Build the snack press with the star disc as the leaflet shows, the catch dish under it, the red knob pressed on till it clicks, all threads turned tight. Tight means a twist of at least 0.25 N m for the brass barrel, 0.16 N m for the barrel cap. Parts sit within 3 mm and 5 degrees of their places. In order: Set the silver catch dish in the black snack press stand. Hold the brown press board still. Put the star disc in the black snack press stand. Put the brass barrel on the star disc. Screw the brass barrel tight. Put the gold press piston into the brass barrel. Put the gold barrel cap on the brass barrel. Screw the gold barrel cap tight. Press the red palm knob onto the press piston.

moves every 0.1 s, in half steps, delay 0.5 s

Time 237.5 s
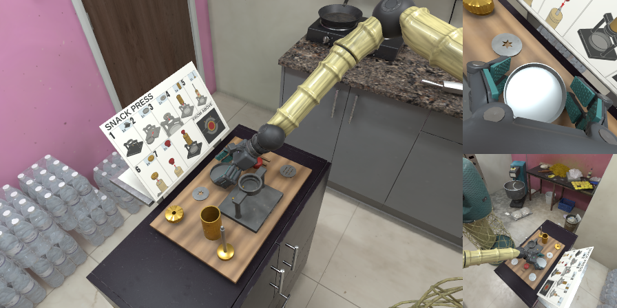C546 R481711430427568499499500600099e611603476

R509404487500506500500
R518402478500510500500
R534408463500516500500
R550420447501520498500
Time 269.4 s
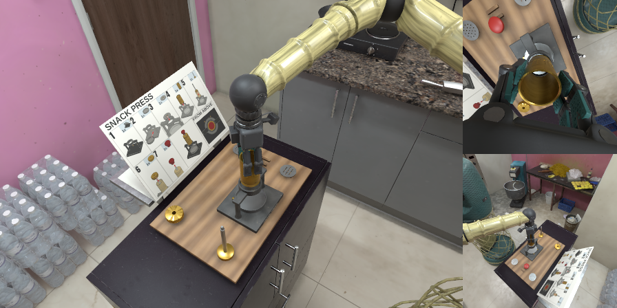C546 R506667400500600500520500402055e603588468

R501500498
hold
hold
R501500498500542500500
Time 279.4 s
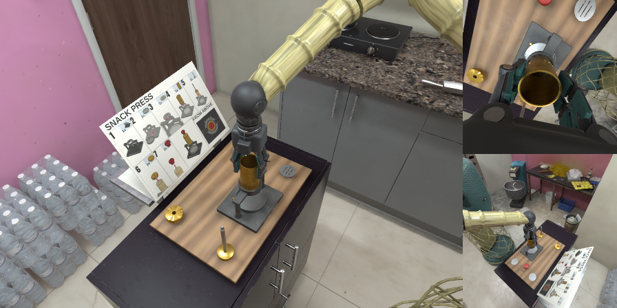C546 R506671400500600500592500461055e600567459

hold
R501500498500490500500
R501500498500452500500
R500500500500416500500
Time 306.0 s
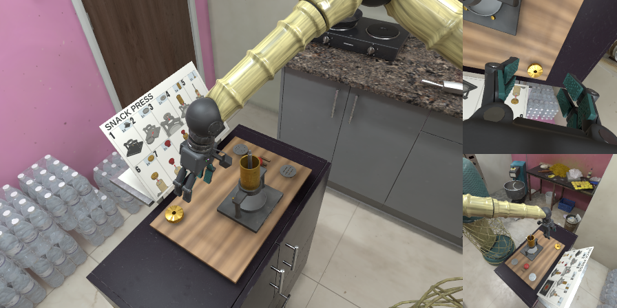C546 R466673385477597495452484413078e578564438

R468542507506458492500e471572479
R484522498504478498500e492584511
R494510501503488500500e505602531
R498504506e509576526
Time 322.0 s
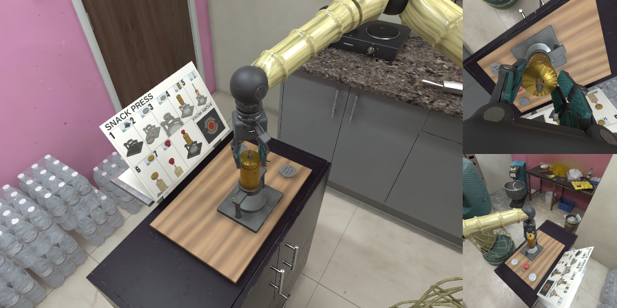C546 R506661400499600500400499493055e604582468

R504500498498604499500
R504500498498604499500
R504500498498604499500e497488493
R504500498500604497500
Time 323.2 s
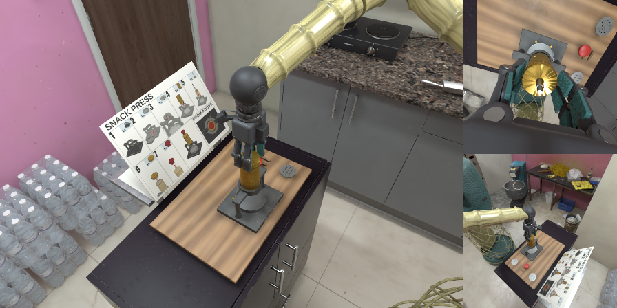C546 R506662400499600500564500577055e604570463

R502498497500570500500e499486492
R502498497500530500500
hold
hold
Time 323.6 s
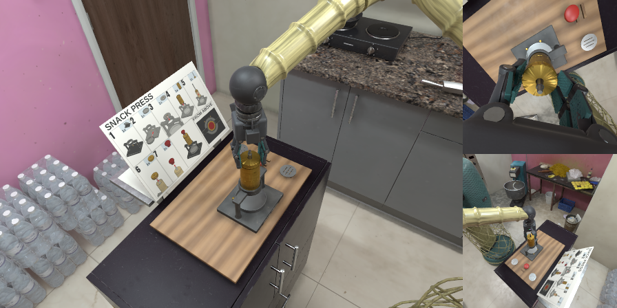C546 R506662400500600500600500508055e603565460

R502498497500498500513
hold
hold
hold
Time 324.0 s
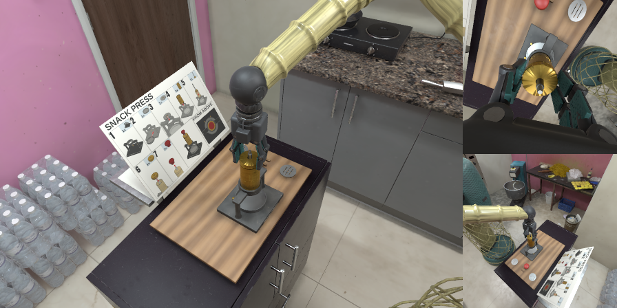C546 R506662400500600500591500458055e603562458

R498500499500498500500
R498500499500466500500
R500500500500424500500
R500500500500400500500
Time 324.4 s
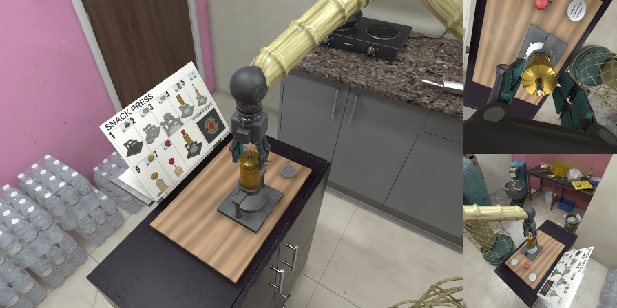C546 R506662400500600500591500458068e603562458

R501498498500396500500
R501500498500396500500
R501500498500396500500e501532516
R500500500500394500500
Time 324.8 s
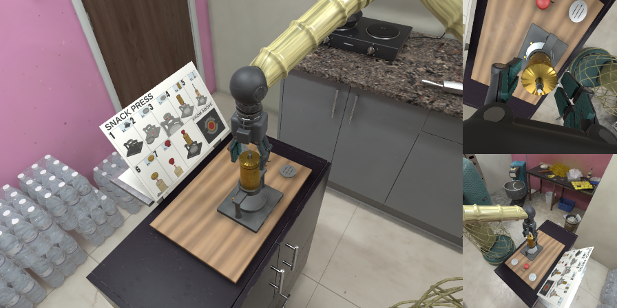C546 R506662400500600500595500467068e603562459

R500500500500394500500
R500500497500396500500
R500500497500398500500
R501498498500396500500
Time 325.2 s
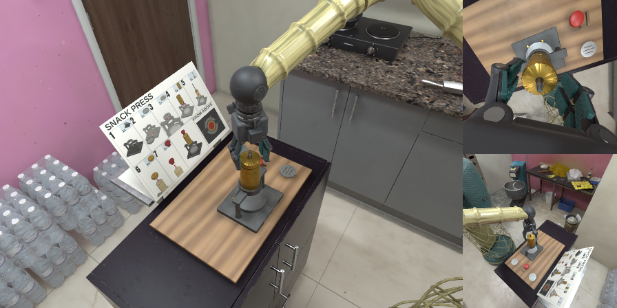C546 R506662400500600500591500541069e603567461

R500498500499396502500
R500500500499396502500e503522510
R500500500500396500500
R501500498500396500500
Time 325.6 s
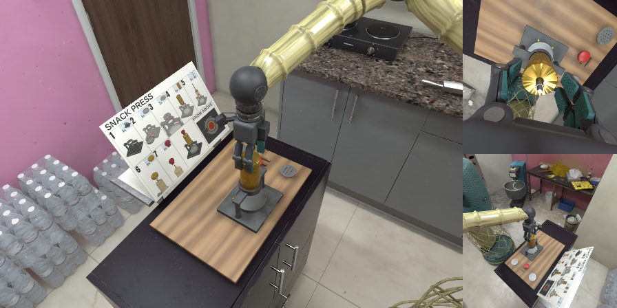C546 R506662400500600500535500594068e604573464

R500500497500396500500
R500498497500396500500e500520507
R500498500500396500500
R500500500500396500500
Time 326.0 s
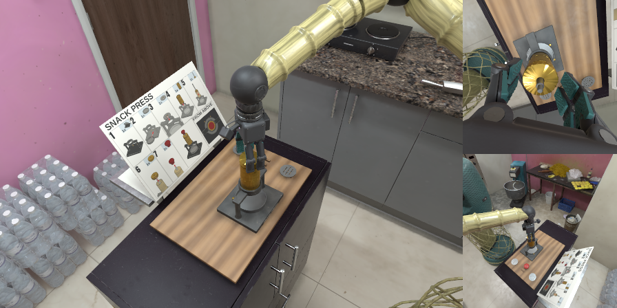C546 R506661400499600500460500591069e604577466

R501500498500396500500
R501500498502396501500
R501500498502396501500e501518506
R501500498500398500477
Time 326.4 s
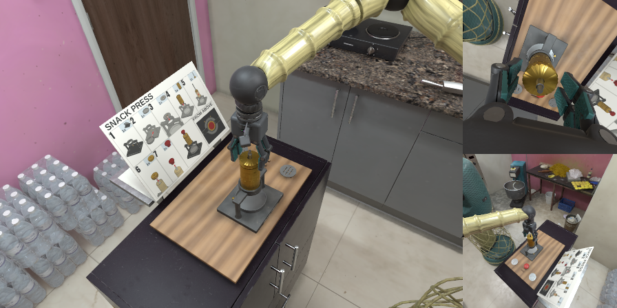C546 R506661400500600500407500536069e604580467

R498500499500432500500
R498500499500472500500
hold
R501500498500504500500
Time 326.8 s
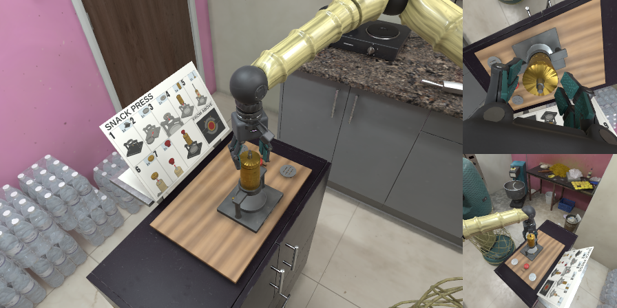C546 R506661400500600500408500460068e604583468

R501500498500536500500
R501500498500578500500
R501500498500600500500
R501500498500604500500e500492497
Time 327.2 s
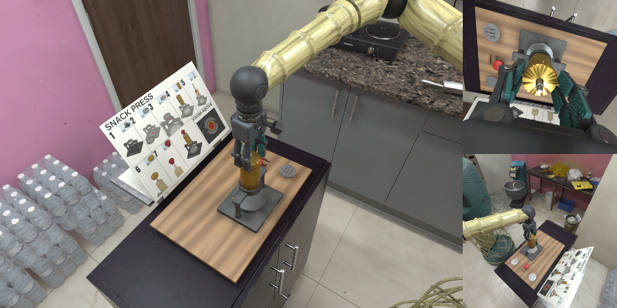C546 R506661400499600500439499421056e604586469

R501500498500604500500
R503500500498604499500
R503500500498604499500
R503500500500604500500
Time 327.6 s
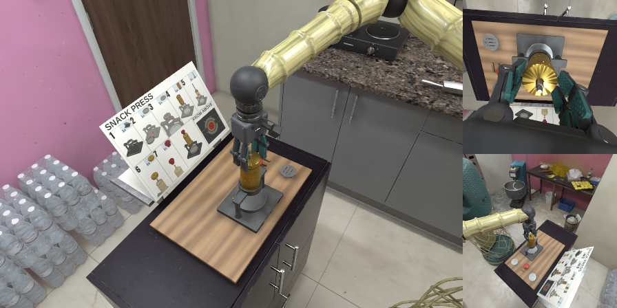C546 R506661400499600500420499440056e604584468

R503500500500604500500
R503500500498604499500e501486496
R503500500498604499500
R503500500498604499500
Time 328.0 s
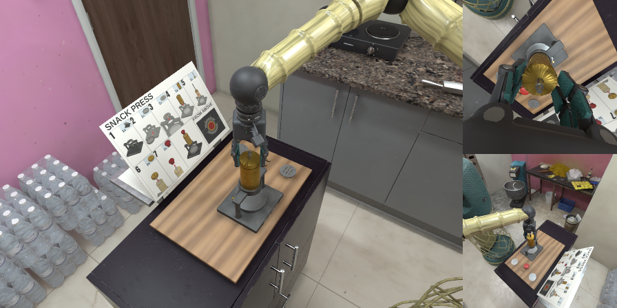C546 R506662400499600500401499514056e604582467

R504500498498604499500e499486494
R504500498498604499500
R504500498498604499500
R504500498498606499500
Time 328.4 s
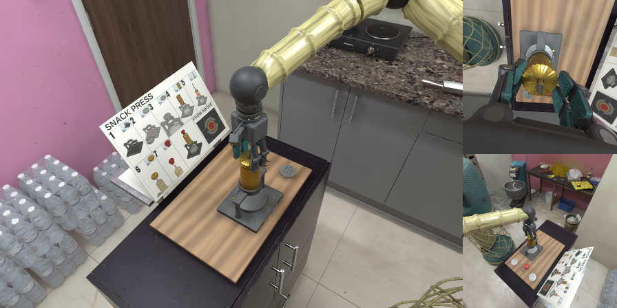C546 R506662400499600500439499579056e604578466

R504500498498604499500e502484494
R504500498498604499500
R502500497497604500500
R502500497497604500500
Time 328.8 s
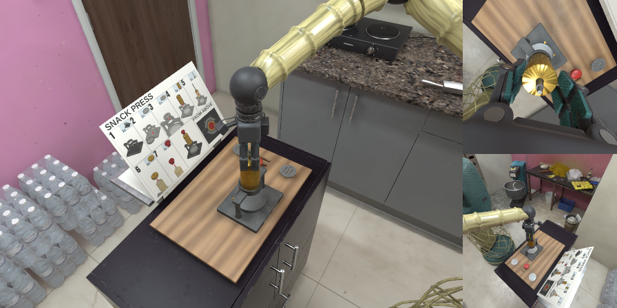C546 R506662400499600500512500599056e604574464

R502500497500604500500e501480491
R502500497500604500500
R502500497500600500500
R502500497500570500500
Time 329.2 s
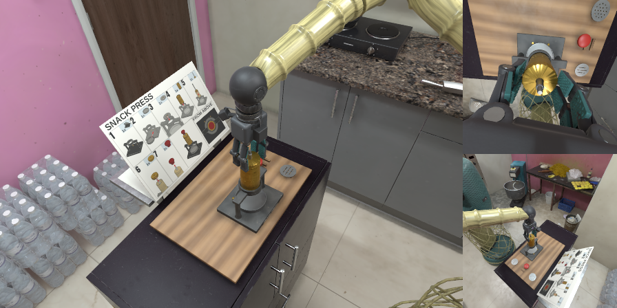C546 R506662400500600501579500561056e603570462

hold
hold
R501500496500500500500
hold
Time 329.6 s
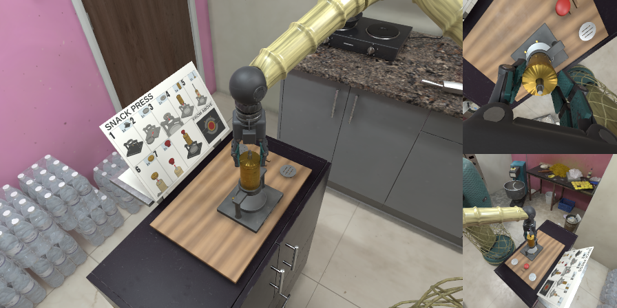C546 R506662400500600500599500488056e603565460

R501500496500498500512
hold
hold
hold
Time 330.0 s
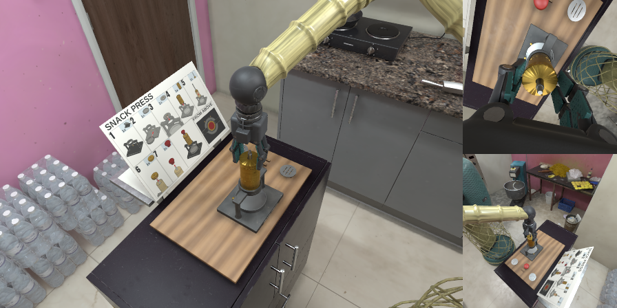C546 R506662400500600500591500458056e603562458

R500498500500498500500
R500498500500466500500
R501500498500424500500
R501500498500400500500
R500500500499396502500
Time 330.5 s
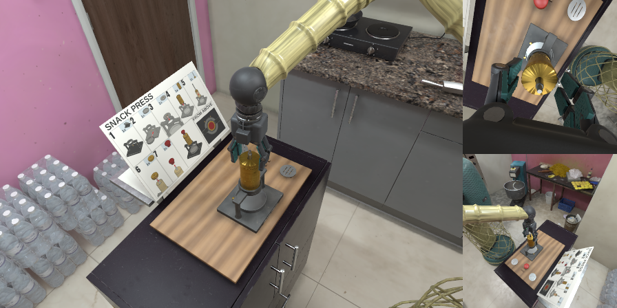C546 R506662400500600500591500458069e603562458

R500500500500396500500e503530517
R501500498500396500500
R498500499500396500500
R500500500500396500500
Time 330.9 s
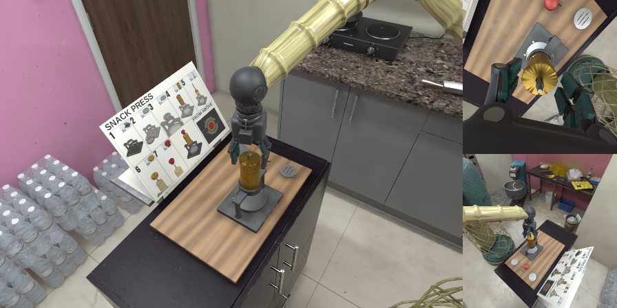C546 R506662400500600500599500485068e603564459

R501498498500396500500
R501500498500396500500
R500498500499396502500e502526511
R500500500499396502500
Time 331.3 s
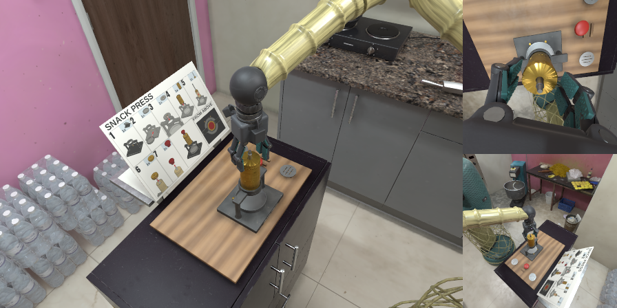C546 R506662400500600500581500559068e603570462

R501500498500398500500
R500500497500396500500
R500500497500396500500
R501500498500396500500e500520507
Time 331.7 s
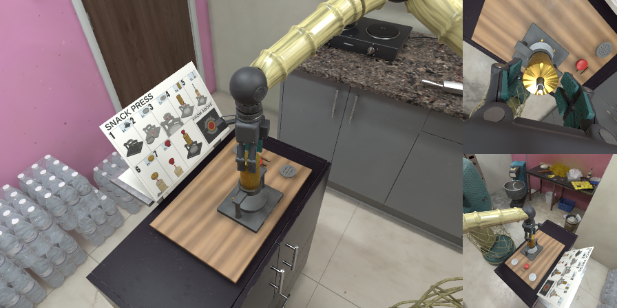C546 R506662400500600500516500599068e604574464

R500498500500396500500
R500502500500396500500
R498500499500396500500
R501500498500396500500
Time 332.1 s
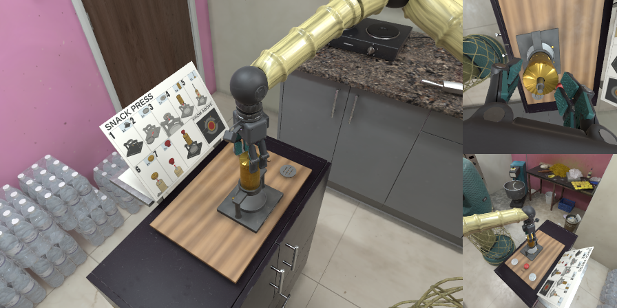C546 R506662400500600500442500581068e604578466

R501498498499396502500e503520507
R501500498500396500500
R500500500500404500477
R500500497500440500500
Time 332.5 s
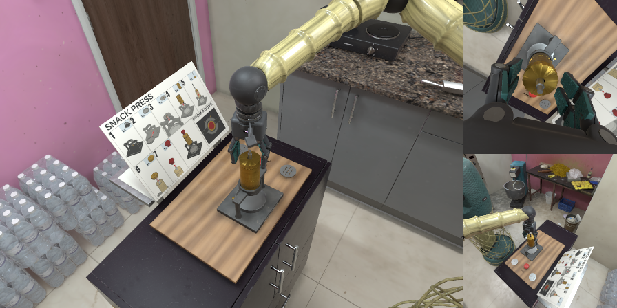C546 R506662400500600500401500517068e604582467

R500500497500478500500
hold
R501498498500506500500
R501500498500530500500
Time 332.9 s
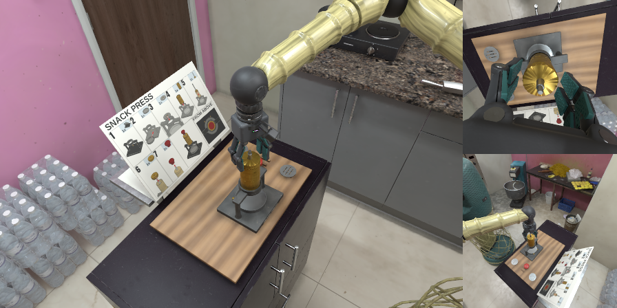C546 R507662400500600500418500443068e604585468

R501500498500556500500
R501500498500580500500e501492498
R501500498500596500500
R501500498500604500500
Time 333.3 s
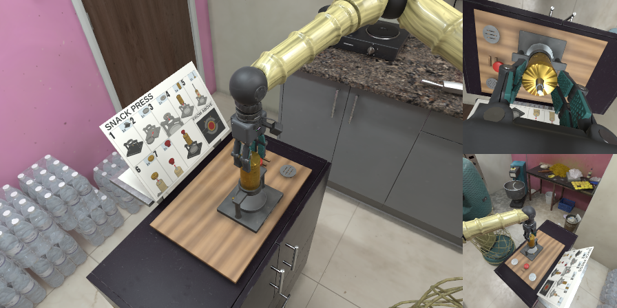C546 R506662400500600500436500423055e604586468

R501500498500604500500e500490497
R501500498500604500500
R503500500500604500500
R503500500501604498500
